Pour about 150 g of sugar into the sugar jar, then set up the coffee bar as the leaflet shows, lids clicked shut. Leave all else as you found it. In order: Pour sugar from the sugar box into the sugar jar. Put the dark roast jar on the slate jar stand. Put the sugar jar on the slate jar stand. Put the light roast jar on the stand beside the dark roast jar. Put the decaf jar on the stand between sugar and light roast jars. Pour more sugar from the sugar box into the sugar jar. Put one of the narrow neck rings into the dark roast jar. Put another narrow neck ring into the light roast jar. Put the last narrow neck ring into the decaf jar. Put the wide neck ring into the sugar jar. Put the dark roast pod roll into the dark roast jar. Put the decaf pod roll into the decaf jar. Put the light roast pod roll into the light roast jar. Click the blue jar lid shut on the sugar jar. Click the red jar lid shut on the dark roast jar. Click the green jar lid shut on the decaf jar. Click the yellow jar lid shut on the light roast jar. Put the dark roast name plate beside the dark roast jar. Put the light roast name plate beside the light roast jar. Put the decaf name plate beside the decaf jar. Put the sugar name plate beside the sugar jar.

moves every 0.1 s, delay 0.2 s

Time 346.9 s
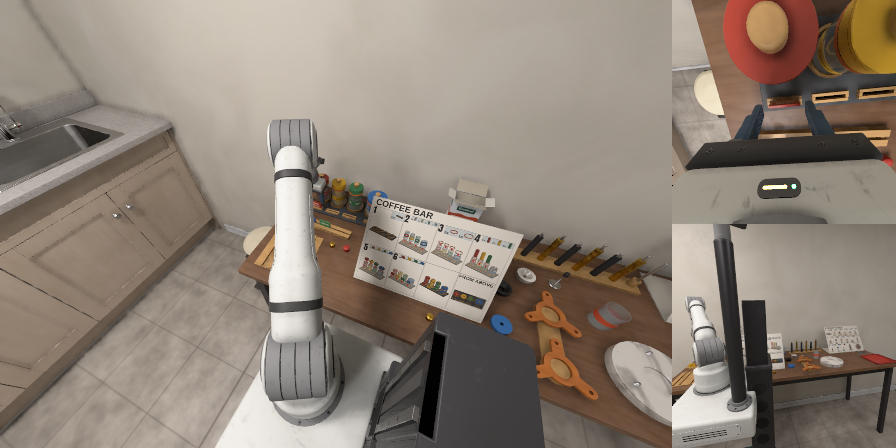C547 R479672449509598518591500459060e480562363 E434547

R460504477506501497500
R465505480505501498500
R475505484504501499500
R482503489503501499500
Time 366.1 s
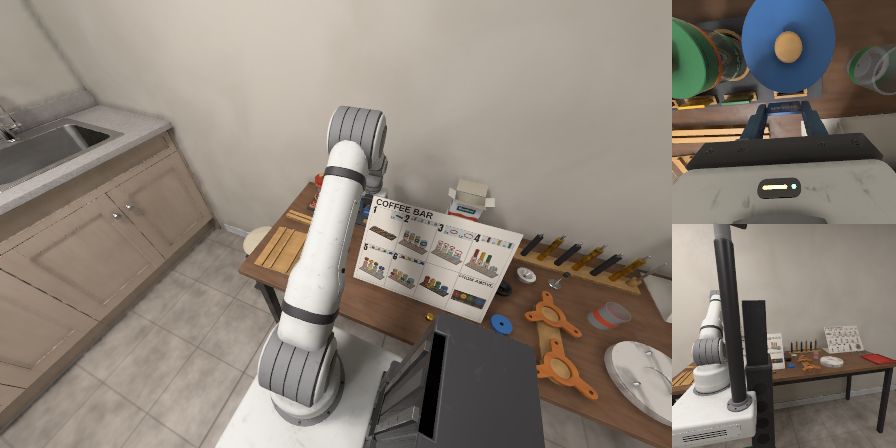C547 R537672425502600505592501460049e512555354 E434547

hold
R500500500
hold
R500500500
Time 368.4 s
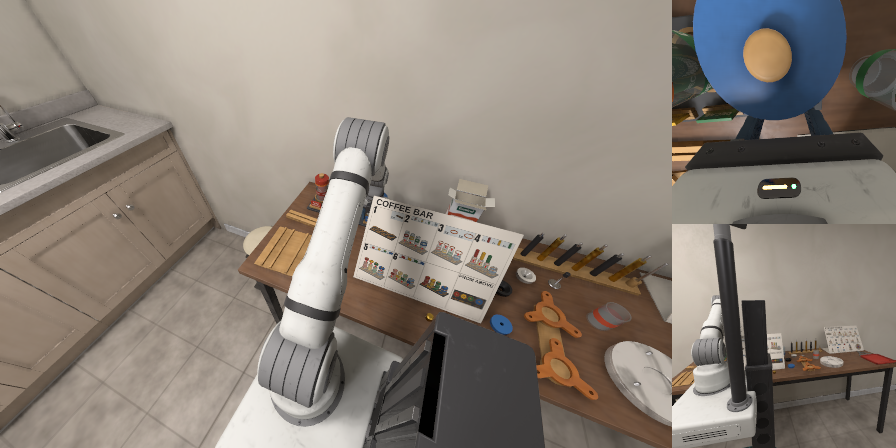C547 R539682425503600504592499460060e514561358 E434547

hold
R500487500
R499473500
R497459500
R492452500500500500520
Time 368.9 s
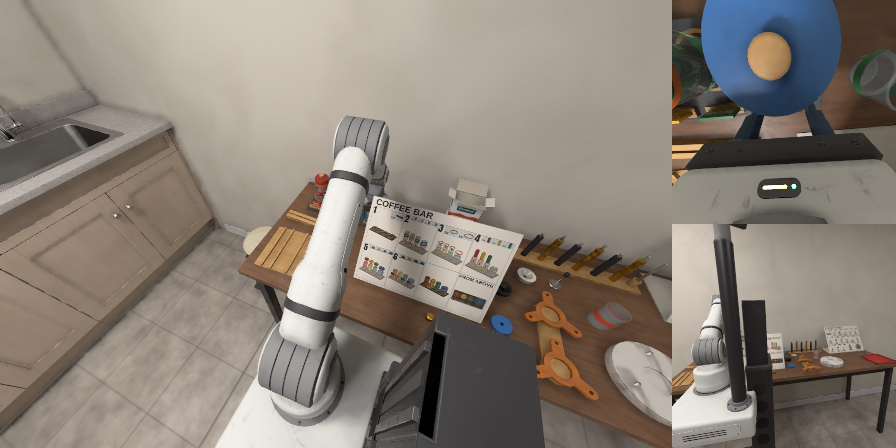C547 R539678424503600504592499460060e514560357 E434547

R482450500
R473453500
R467456500
R466458500
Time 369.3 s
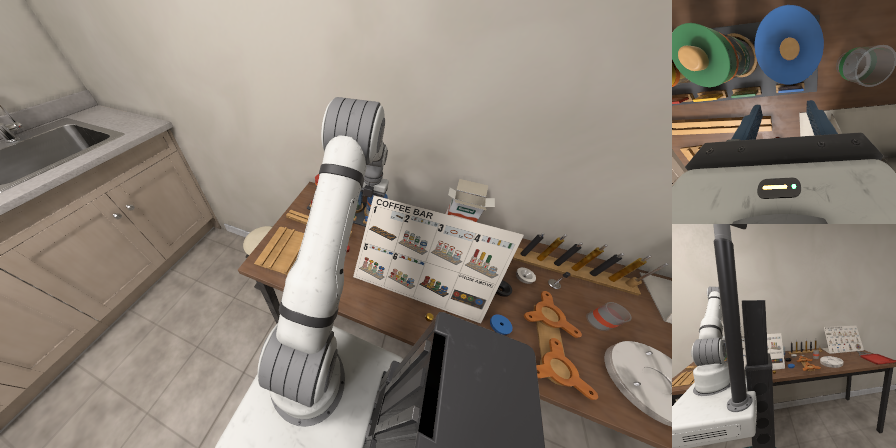C547 R533658425503600505592499460069e509549350 E434547

R468461500
R472466500
R479475500
R486483500
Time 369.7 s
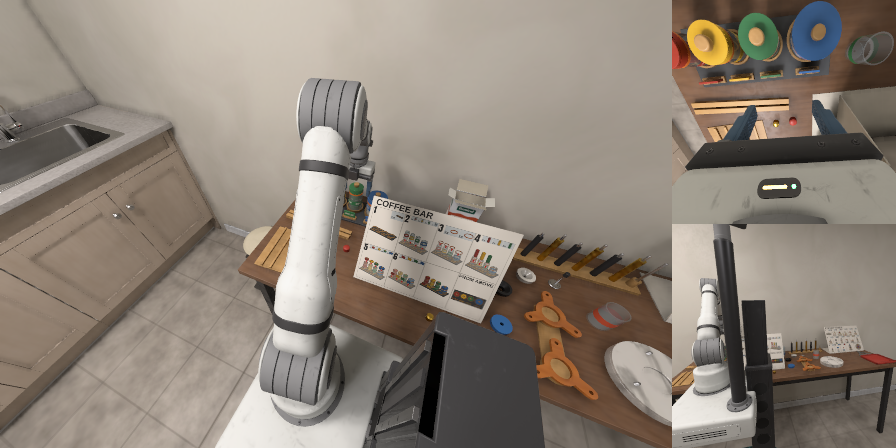C547 R520640424504600505592499460080e501540342 E434547

R493491500
hold
hold
hold
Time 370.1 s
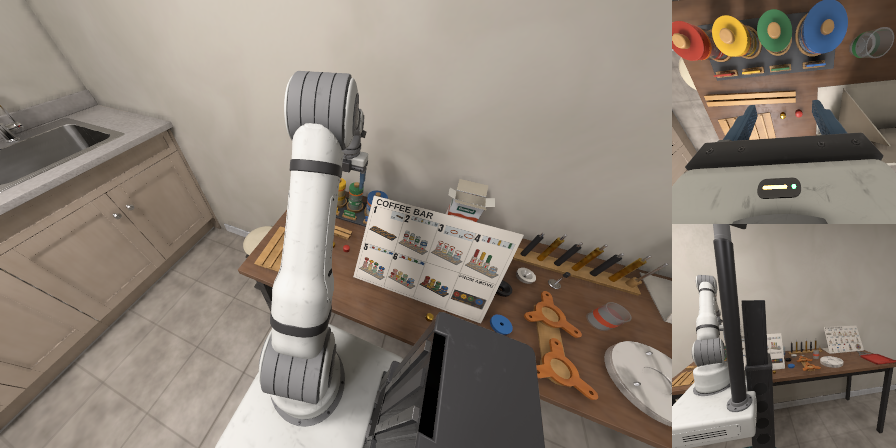C547 R514634424503600505592499460080e497537339 E434547

hold
hold
hold
hold
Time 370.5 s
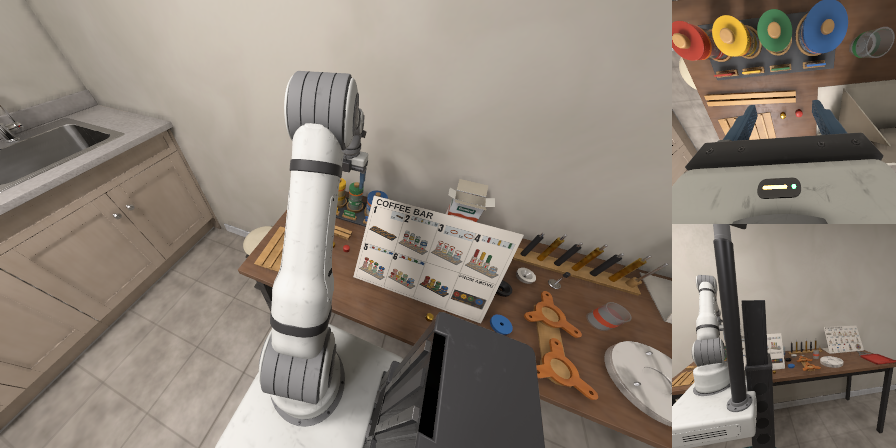C547 R514634424503600504592499460080e497537339 E434547

hold
hold
hold
hold
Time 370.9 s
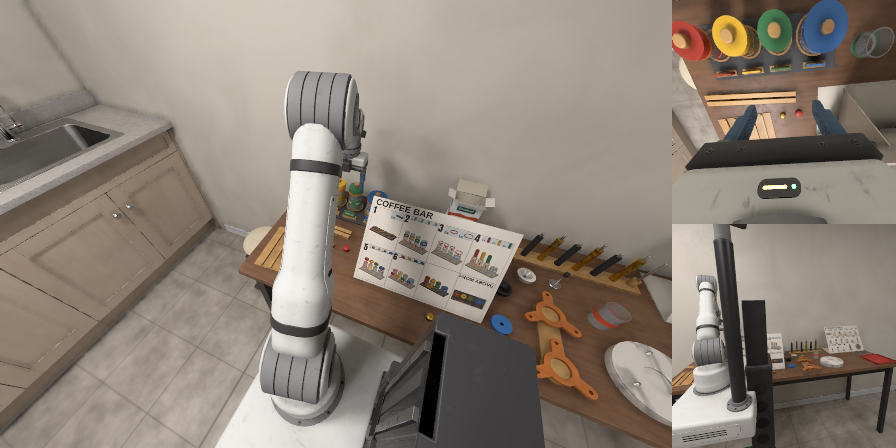C547 R514634424503600504592499460080e497537339 E434547

done
